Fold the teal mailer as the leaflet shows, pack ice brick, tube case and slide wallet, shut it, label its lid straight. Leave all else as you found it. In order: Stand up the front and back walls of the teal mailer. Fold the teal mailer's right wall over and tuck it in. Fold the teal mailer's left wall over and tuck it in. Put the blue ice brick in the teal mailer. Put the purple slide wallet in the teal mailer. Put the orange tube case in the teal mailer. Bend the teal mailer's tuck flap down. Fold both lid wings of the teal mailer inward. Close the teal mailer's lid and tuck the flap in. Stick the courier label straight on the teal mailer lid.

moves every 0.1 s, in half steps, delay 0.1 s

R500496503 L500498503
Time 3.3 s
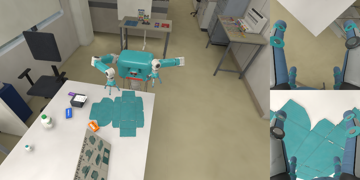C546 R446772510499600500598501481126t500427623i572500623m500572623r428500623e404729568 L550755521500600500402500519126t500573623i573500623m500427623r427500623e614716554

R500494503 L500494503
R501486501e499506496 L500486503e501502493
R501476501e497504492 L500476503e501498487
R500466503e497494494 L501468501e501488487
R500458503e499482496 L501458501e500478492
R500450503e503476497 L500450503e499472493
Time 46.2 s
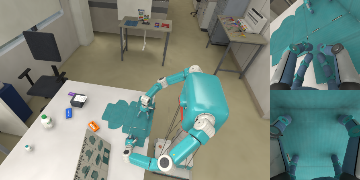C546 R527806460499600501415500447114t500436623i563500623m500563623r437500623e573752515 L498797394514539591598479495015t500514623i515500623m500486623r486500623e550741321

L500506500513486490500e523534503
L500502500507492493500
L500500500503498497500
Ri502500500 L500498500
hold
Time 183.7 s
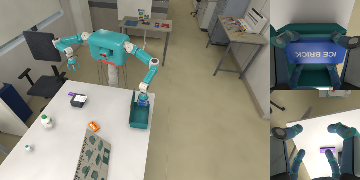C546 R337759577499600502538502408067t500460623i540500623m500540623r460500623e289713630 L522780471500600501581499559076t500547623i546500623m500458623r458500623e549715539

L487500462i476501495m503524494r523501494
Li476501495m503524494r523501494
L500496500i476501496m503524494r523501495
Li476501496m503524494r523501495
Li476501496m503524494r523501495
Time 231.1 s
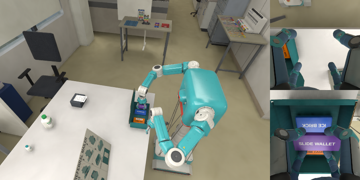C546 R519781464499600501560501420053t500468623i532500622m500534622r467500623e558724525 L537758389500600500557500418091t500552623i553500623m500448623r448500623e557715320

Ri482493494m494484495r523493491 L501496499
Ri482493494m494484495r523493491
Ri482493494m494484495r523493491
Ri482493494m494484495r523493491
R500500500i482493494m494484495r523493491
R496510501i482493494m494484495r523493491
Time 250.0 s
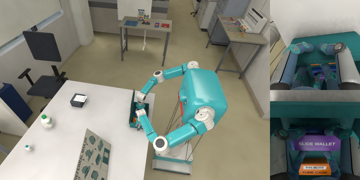C546 R517801465499600502562502421053t500468623i532500622m500534622r467500622e562737520 L517795421505599515413512452015t500516622i513500622m500488622r491500622e545735348

Ri484492495m492484496r523493492 Lt501488494i478503487m504520487r519503487
R501504501t500511497i490497498m497490498r516497496 Lt501488494i478503487m504520487r519503487
Rt500503500i497499500m499497500r504499500 Lt501488494i478503487m504520487r519503487
Rt500499500i501500500m500501500r499500500 Li479503487m504520487r519503488
Rt500498500i502500500m500502500r498500500 Li479503487m504520487r519503488
Rt500497500i503500500m500503500r497500500 Li479503487m504520487r519503488
Rt500494499i506500500m500506500r495500500 Lt501488494i479503487m504520487r519503487
Rt500493500i509500501m500508501r492500501 Lt501488494i479503487m504520487r519503487
Rt500493500i509500501m500509501r491500501 Li479503487m504520487r519503488
Rt500497500i509500501m500509501r491500501 Lt501488494i479503487m504520487r519503488
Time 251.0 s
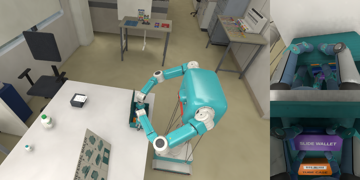C546 R517801465499600501562502421065t500460623i538500623m500538622r462500622e562737520 L517795422505599515413512452015t500516622i513500622m500488622r491500622e545735348

Ri503500500m500509501r492500500 Lt501488494i479503487m504520487r519503488
R503504500t500501500i499500500m500509501r492500500 Lt501488494i479503487m504520487r519503488
Rr494500501 Lt501488494i479503487m504520487r519503488
Rm500508502 Lt501488494i479503487m504520487r519503488
R503502500m500508502r498500501 Lt501488494i479503487m504520487r519503488
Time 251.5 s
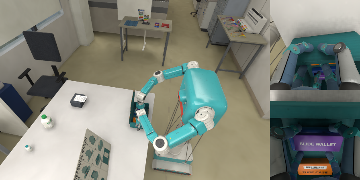C546 R517801465499600501562502421071t500458623i543500623m500542622r455500623e562737520 L517795422505599515413512452015t500516622i513500622m500488622r491500622e545735348

R503498500r499500501 Lt501488494i479503487m504520487r519503488
R504486499 Lt501488494i479503487m504520487r519503488
R504468499r504500500 Lt501488494i479503487m504520487r519503488
R501442499m500497500r505500499 Lt501489494i479503487m504520487r519503488
R500424500m500493499 Lt501489494i479503487m504520487r519503488
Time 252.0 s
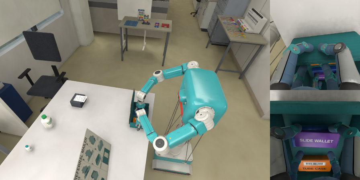C546 R517797465499600502561502421078t500458623i542500623m500549624r455500624e562736520 L517795422505599515413512452015t500516622i513500622m500488622r491500622e545735348

R501414501 Lt501488494i479503487m504520487r519503488
R501414501r501500500 Lt501488495i479503487m504520487r519503488
R503430500 Lt501488495i479503487m504520487r519503488
R503452500m500499500 Lt501488494i479503487m504520487r519503488
R501476501 Lt501488494i479503487m504520487r518503488
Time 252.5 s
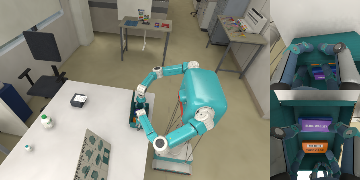C546 R517777465499600502561502421071t500458623i542500623m500542623r458500623e559727523 L517795422505599515413512452015t500516622i513500622m500488622r491500622e545735348

R500492500 Lt501488494i479503487m504520487r518503488
Lt501488494i479503487m504520487r518503488
Lt501488494i479503487m504520487r518503488
R503498500500502497500t500506500i494500500m500494500r506500500 Lt501488494i479503487m504520487r518503488
R506494503500508494500t500512500i488500500m500488500r512500500 Lt501488494i479503487m504520487r518503488
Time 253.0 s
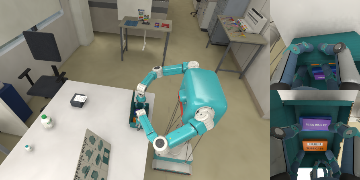C546 R517775465499600502561502421070t500458623i542500623m500542623r458500623e558726523 L517795422505599515413512452015t500516622i513500622m500488622r491500622e545735348

R508490503499514490500t500512500i488500500m500488500r512500500 Lt501488494i479503487m504520487r518503488
R514486506497520486500t500506500i494500500m500494500r506500500 Lt501488494i479503487m504520487r518504488
R517484506496526482500t500505499i491500498m500491498r508500498 Lt501488494i479504487m504520487r518504488
R517482509496530479500t500503500i495500500m500495500r504500500 Lt501488494i479504487m504520487r518504488
R518482507494530477500t500505499i492500498m500492498r507500498 Lt501488494i479504487m504520487r518504488
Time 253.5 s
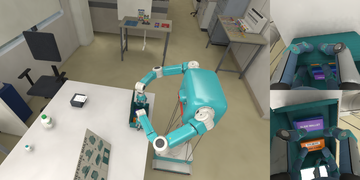C546 R520773466512599498546493411044t500471623i529500623m500528623r471500622e558726523 L517795422505599515413512452015t500516622i513500622m500488622r491500622e545735348

R520482509494530477500t500500501i501500501m500501501r499500501e499490513 Lt501488494i479504487m504520487r518504488
R520482509497530477500t500503499i496500499m500496499r504500499e499484516 Lt501488494i479504487m504520487r518504488
R520482509497530477500t500499501i502500501m500502501r498500501e499486516 Lt501488494i479504487m504520487r518504488
R520482509494530477500r500500501e500490520 Lt501488494i479504487m504520487r518504488
R517482509494530477500t500499501i502500501e501490521 Lt501488494i479504487m504520487r518504488
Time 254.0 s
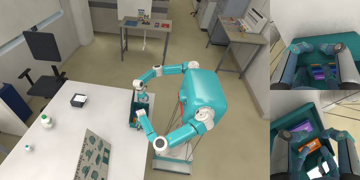C546 R525768468531594488517483403038t500474623i525500623m500525623r474500622e558724526 L517795422505599515413512452015t500516622i513500622m500488622r491500622e545735348

R518482507496530479500 Lt501488494i479504487m505520487r518504488
R518482507496530479500 Lt501488494i479504487m505520487r518504488
R516482510494530477500 Lt501488494i479504487m505520487r518504488
R510482510496530476500 Lt501488494i479504487m505520487r518504488
R503482511496530476500 Lt501488494i479504488m505520487r518504489
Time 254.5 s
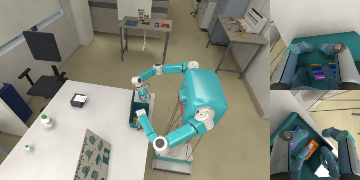C546 R530764470544586473485478404040t500473623i527500623m500527623r474500623e559724532 L517795422505599515413512452015t500516622i513500622m500488622r491500622e545735348

R500482511494530477500 Lt501488494i479504488m505520487r518504489
R497484511496530479500 Lt501488494i479504488m505520487r518504489
R496482513496530479500 Lt501488494i479504487m505520487r518504488
R496482513494528477500 Lt501488494i479504487m505520487r518504488
R496482513494530477500 Lt501488494i479504487m505520487r518504488
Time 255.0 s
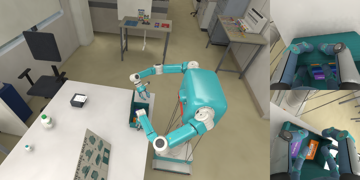C546 R529760472551574457454481413040t500473623i527500623m500527623r474500623e561727536 L517795422505599515413512452015t500516622i513500622m500488622r490500622e545735348

R497484511497530477500 Lt501488494i479504488m505520487r518504489
R497482511497530477500 Lt501488494i479504488m505520487r518504489
R497484511494530477500 Lt501488494i479504488m505520487r518504489
R497482511494530477500 Lt501488494i479504488m505520487r518504489
R497482511496530479500 Lt501488494i479504488m505520487r518504489
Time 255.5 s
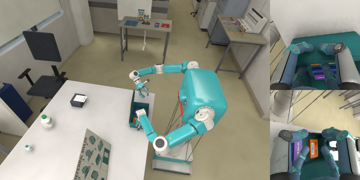C546 R528755475550561439429490431040t500473623i527500623m500527623r474500623e564729540 L517795422505599515413512452015t500516622i513500622m500488622r490500622e545735348

R497482511496530479500 Lt501488494i479504488m505520487r518504489
R497484511494530477500e517508528 Lt501488494i479504488m505520487r518504489
R497482511494530477500 Lt501488494i479504488m505520487r518504489
R497482511497530477500 Lt501488494i479504488m505520487r518504489
R494482511497530477500 Lt501488494i479504488m505520487r517504489
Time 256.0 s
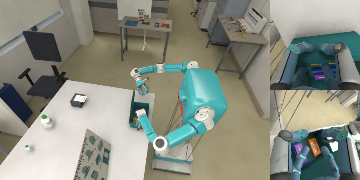C546 R527751477542549424411504454040t500473623i527500623m500527623r474500623e568732548 L517795422505599515413512452015t500516622i513500622m500488622r490500622e545735348

R490484513494530477500e520522517 Lt501488494i479504488m505520487r517504489
R483482514494530477500e517518514 Lt501488494i479504488m505520487r517504489
R477482514494530477500 Lt501488494i479504488m505520487r517504489
R474482514496530479500 Lt501488494i479504488m505520487r517504489
R474484514496530479500 Lt501488494i479504488m505520487r517504489
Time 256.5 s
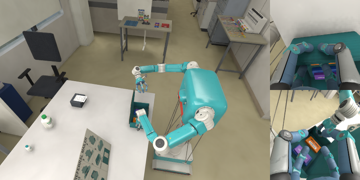C546 R522747481528538412405523480040t500473623i527500623m500527623r474500623e573736553 L517795422505599515413512452015t500516622i513500622m500488622r490500622e545735348

R474482514496530479500 Lt501488494i479504488m505520487r517505489
R474482514496530476500 Lt501488494i479504488m505519487r517505489
R473482515496530476500 Lt501488494i479505488m505519487r517505489
R474482514496530479500 Lt501488494i479505488m505519488r517505489
R474482514496530479500 Lt501488494i479505488m505519488r517505489
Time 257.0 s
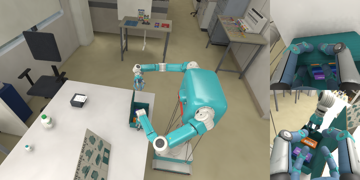C546 R513742484509531405410542505040t500473623i527500623m500527623r474500623e576736557 L517795422505599515413512452015t500516622i513500622m500488622r490500622e545735348

R474482514496530479500 Lt501488494i479505488m505519488r517505489
R473482513496528479500 Lt501488494i479505488m505519488r517505489
R476484513496526482500 Lt501488494i479505488m505519488r517505489
R482486510496522484500 Lt501488494i479505488m505519488r517505489
R490490507497516489500 Lt501488494i479505488m505519488r517505489
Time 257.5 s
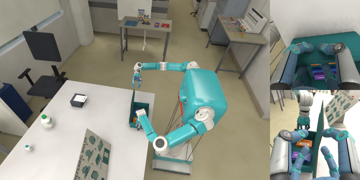C546 R506738488489527404423559525040t500473623i527500623m500527623r474500623e579735561 L517795422505599515413512452015t500516622i513500622m500488622r490500622e545735348

Lt501488494i479505488m505519488r517505489
R500496500 Lt501488494i479505488m505519488r517505489
Lt501488494i479505488m505519488r517505489
Lt501488494i479505488m505519488r517505489
R503498497t500506500i494500500m500495500r505500500 Lt501481489i470504478m505525482r524505483
R503502486500500497500 Lt501474481i462503465m504534469r533504470
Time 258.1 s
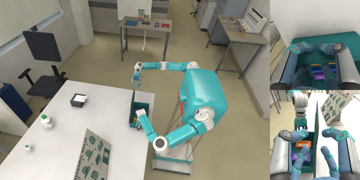C546 R505738488486527405427562529040t500473623i527500623m500527623r474500623e580735562 L517795422505599515413512452015t500516622i513500622m500488622r490500622e545735348

R500506472t500506500i494500500m500495500r505500500 Lt501473481i461503464m504535469r534504470
R499510456500500497500t500506500i494500500m500495500r506500500e487500484 Lt501474481i461503464m504535469r533504470
R496512450t500506500i494500500m500495500r505500500 Lt501474482i463503469m504534469r533504470
R497508458t500506500i494500500m500495500r506500500 Lt501474482i463503468m504534469r533504470
R499504470500502500500t500506500i500500499m500495500r506500500 Lt501474482i463503468m504534469r533504470
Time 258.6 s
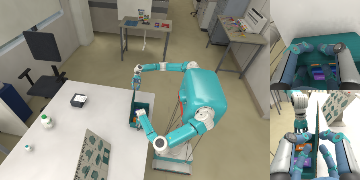C546 R504740480486527405428563529024t500483624i519500624m500520623r481500623e577735559 L517795422506599515413512452014t500515621i513500622m500488622r491500622e545735348

R501502484t500506500m500495500r506500500 Lt501475482i463503468m504534469r533504470
R501498496t500506500i502500500m500495500r506500500 Lt501474482i463503468m504534469r533504470
Rt500506500m500494500r506500500 Lt501474482i463503468m504534469r533504470
Rt500506499m500494499r506500499 Lt501474482i463503468m504534469r533504470
Rt500506499m500494499r506500499 Lt501475482i463503468m504534469r533504470
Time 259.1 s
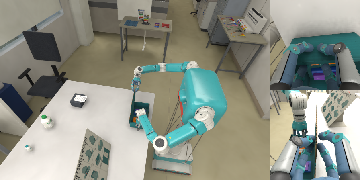C546 R504741476485527405428563529009t500492624i518500623m500513624r489500624e576736557 L517795422506599515413512452014t500515621i513500622m500488622r491500622e545735348

Rt500501499m500499499r506500499 Lt501475482i463503468m504534469r533504470
Rt500503498i496500499m500495498r504500498 Lt501475482i463503468m504534469r533504470
R501498499t500515490i480500489m500478486r520500486 Lt501475482i463503468m504534469r533504470
Rt500525481i467500476m500466472r532500471 Lt501475482i463503468m504534469r533504470
Rt500529475i466500470m500462463r537500462 Lt501475482i463503468m504534469r533504470
Ri470500474m500463465r536500463 L503500500t501475482i463503468m504534469r533504470
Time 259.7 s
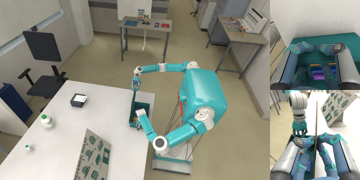C546 R503741476485527405428563529001t500495623i511500620m500509622r494500622e576736557 L517795422506599515413512452013t500515621i513500622m500488622r491500622e545735348

Rt500528476i470500475r536500464 Lt501475482i463503468m504534469r533504470
R503496500500500503500 Lt501475482i463503468m504534469r533504470
R506498500501498510500m500464466 Lt501475482i463503468m504534469r533504470
R511498500503498517500 Lt501475482i463503468m504534469r533504470
R516500499504500527500 Lt501475483i463503468m504534469r533504470
R517500497506500534500 Lt501475483i463503468m504534469r533504470
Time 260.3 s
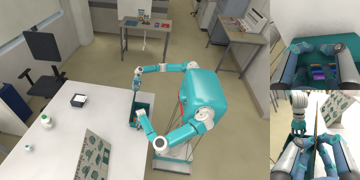C546 R505741476483527405423556530000t500495623i510500620m500509622r494500622e577737557 L517795422506599515413512452013t500515621i513500622m500488622r491500622e545735348

R518502499505498537500 Lt501475483i463503468m504534469r533504470
R517502497504498538500 Lt501475483i463503468m504534469r533504470
R516504499504500538500 Lt501475483i463503468m504534469r533504470
R516504499505500537500 Lt501475483i463503468m504534469r533504470
R516506499507500538500m499465467r536500463 Lt501475483i463503468m504534469r533504470
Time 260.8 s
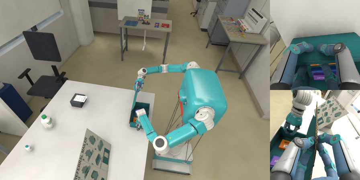C546 R509742475475524406409527531000t500495622i511500620m500509622r494500622e583742560 L517795422505599515413512452013t500515621i513500622m500488622r491500622e545735348

R516506499505500540500 Lt501475483i463503468m504534469r533504470
R516508499505498540500 Lt501475483i463503468m504534469r533504470
R516508499505498540500e523522503 Lt501475483i463503468m504534469r533504470
R514508500505500540500 Lt501475483i463503468m504534469r533504470
R514508500507500538500 Lt501475483i463503468m504534469r533504470
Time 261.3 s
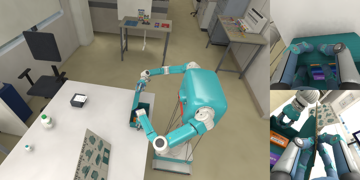C546 R512744474469519407405496531000t500495622i511500620m500509622r494500622e589749561 L517795422506599515413512452013t500515621i513500622m500488622r491500622e545735348

R511510500505500537500 Lt501475483i463503468m504534469r533504470
R511510500504498538500i470500476m499465468r536500462 Lt501475483i463503468m504534469r533504470
R511510500505498540500 Lt501475483i463503468m504534469r533504470
R511510500505500540500 Lt501475483i463503468m504534469r533504470
R508510500505500540500 Lt501475483i463503468m504534469r533504470
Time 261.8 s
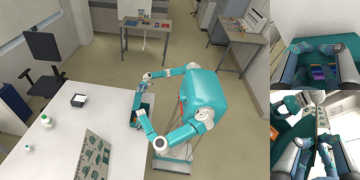C546 R515748474463512408413460529000t500495622i511500621m500508622r494500622e595756559 L517795422506599515413512452013t500515621i513500622m500488622r491500622e545735348

R508510500505500540500 Lt501475483i463503468m504534469r533504470
R508510500505500540500 Lt501475483i463503468m504534469r533504470
R508510500505498540500t499528475m499465468r537500461 Lt501475483i463503468m504534469r533504470
R506510500505498540500t499528475m499465468 Lt501475483i463503468m504534469r533504470
R506510500505500540500t499528475m499465468 Lt501475483i463503468m504534469r533504470
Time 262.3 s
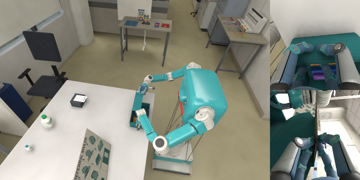C546 R517752474461503408432432526000t500495622i511500621m500508622r494500622e601765553 L517795422505599515413512452013t500515621i513500622m500488622r491500622e545735348

R504510499505500540500t499528475m499465468 Lt501475483i463503467m504534469r533504470
R503512500505498540500t499528475m499465468 Lt501475483i463503467m504534469r533504470
R503512500505498540500t499528475m498465468 Lt501475483i463503467m505534469r533504470
R503510500504500541500t499528475m498465468r537500460 Lt501475483i463503467m505534469r533504470
R501510501504500541500t499528475m498465468 Lt501475483i463503467m505534469r533504470
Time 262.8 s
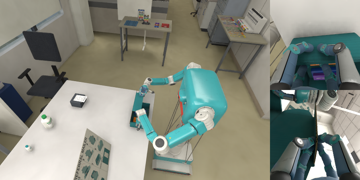C546 R518756473463494407459411522000t500495622i511500621m500508622r494500622e605771545 L517795422505599515413512452013t500515621i513500622m500488622r491500622e545735348

R501510501505498540500t499528475m498465468e500510477 Lt501476483i463503467m505534469r533504470
R499510501505498540500t499528475m498465468e496508479 Lt501476483i463503467m505534469r533504470
R496510501505500540500t499528475m498465468e496508476 Lt501476483i463503467m505534469r533504470
R496510501504500538500t499528476m498465469 Lt501476483i463503467m505534469r533504470
R499508501504500535500t499528476m498465469 Lt501476483i463503467m505534469r533504470
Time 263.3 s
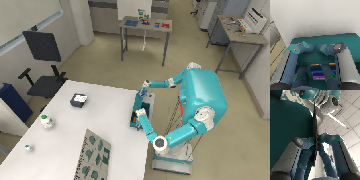C546 R517759473466486407492402518000t500495622i511500621m500509622r494500622e605775538 L517795422505599515413512453013t500515621i513500622m500488622r491500622e545735348

R499506501504500530500t499528476i471500476m498465469 Lt501476483i463503467m505534469r533504470
R500502500503498523500t499528475m498465468 Lt501476483i463503467m505534469r533504470
Rt499528475m498465468r537500459 Lt501476484i463503467m505534469r533504470
R503498500501500504500t499528475m498465468 Lt501476484i463503467m505534469r533504470
Rt499528475m498466469 Lt501476484i463503467m505534469r533504470
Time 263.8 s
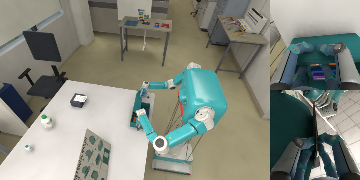C546 R516761473470482406509402516000t500495622i511500621m500508622r494500622e604775534 L517795422506599515413512453013t500515621i513500622m500488622r491500622e545735348

R501496501t499528475m498466469 Lt501476484i463503467m505534469r533504470
Rt499520485i479500486m498475482r528500476 Lt501483490i473502481m502525482r524502482
R501494501500498497500t500505498i495500498m499493497r508500496 Lt500496498i493501497m501507497r506501497
R503494500499498490500t500499500i501500500m500501500r499500500 Lt500501500i501500500m500499500r499500500
R504492499497500483500t500498500i502500500m500502500r498500500 Lt500502500i502500500m500498500r498500500
R504494499497500480500t500497499i503500499m500503499r497500499 Lt500503500i504500500m500497500r497500500
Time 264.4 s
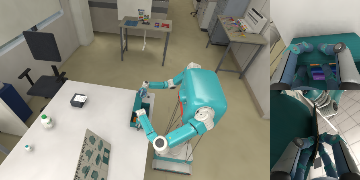C546 R516760474469483406506401516003t500494623i512500622m500510623r492500623e604775535 L517795422505599515413512453016t500517622i514500623m500487622r490500623e545735348

R504494501497500477500t500494500i505500500m500505500r494500500 L503500497501498501500t500505500i507500500m500493500r493500500
R506492506496500476500t500485500i517500501m500515500r483500500 L503498497503494500500t500511501i513500501m500487501r484500500
R511496520497500477500t500484500i523500501m500516500r479500500 L500496497504490499500t500511501i510500501m500486501r484500500
R515496533499500479500t500487500i523500500m500511500r484500500 L499494499504486499500t500505501m500491501r490500501
R518496544500500480500i517500500r488500500 L500492497503484500500t500499500i502500500m500497500r497500500
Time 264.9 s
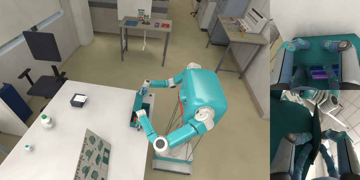C546 R518759475466487407485403519028t500480623i526500622m500521623r480500622e606775539 L518795422505598517415513449038t500527622i525500623m500476623r477500623e546736347

R518496547501498484500i502500501r498500501 L500490497504486501500
R514492542507494496500i492500501m500499500r502500501 L500486497503492500500t500498500m500501500
R507488535516492507500i488500501e490476538 L500476497
R500486531521490516500i490500500e477470537 L497454497503500500500
R496486527524486521500e472468531 L496436490506500500500
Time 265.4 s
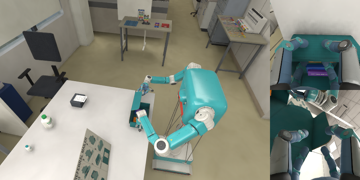C546 R521758486468496405477404512040t500473623i533500623m500527623r472500623e608771549 L517792421503598520420515442040t500526623i527500623m500473623r474500623e546735345

R496486524527486524500 L490428473514500500500
R497486523527486524500 L482428459523502500500
R497486523525486523500i499500500 L473432445531502500500
R497484523525488523500 L466434438535502499500
R497484523527488524500 L458436443537502500500
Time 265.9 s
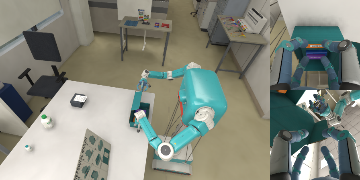C546 R520756494479513403497401487040t500473623i527500623m500527623r473500623e601763556 L513775413503593536420524445039t500526623i527500623m500473623r474500623e550728333

R497486523527486524500 L448438456538502502500
R496486524527486521500 L438440474537502500500
R494488520527486521500 L434444487534502500500
R491490517527486524500 L443454497525502500500
R487494513527488524500 L462470498517500500500
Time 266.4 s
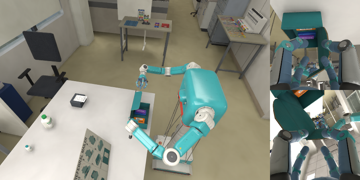C546 R519753499486531406518407467040t500473623i527500623m500527623r473500623e594754561 L499760404504578563419540456039t500526623i527500623m500473623r474500623e554727327

R483498508525488523500 L483484500
R482500504525486523500
R480500503527486524500 L503498500500500500500
R479500504528488523500 L503498500
R479500504527488521500
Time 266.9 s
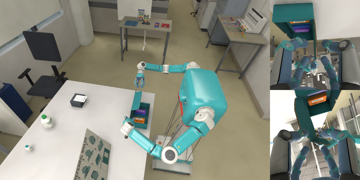C546 R514754502489552416544427449040t500473623i527500623m500527623r473500623e587746562 L492755404505571571419544461039t500526623i527500623m500473623r474500623e552727330

R480500503525486523500
R482500504525486523500
R483500503524488521500
R487500501518492516500
R493498501511494511500
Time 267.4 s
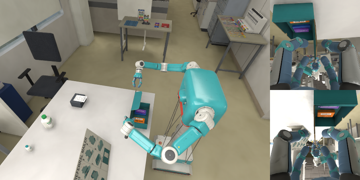C546 R508755504486569429564451440040t500473623i527500623m500527623r473500623e581739561 L492755404505571571419544461039t500526623i527500623m500473623r474500623e552727330

R497498500506498506500
R500498500
hold
hold
R503504494500500497500t500505500i495500500m500495500r506500500 L501504510500500497500t500496500i495500500m500505500r504500500
R503512489499500496500 L500512520500500494500
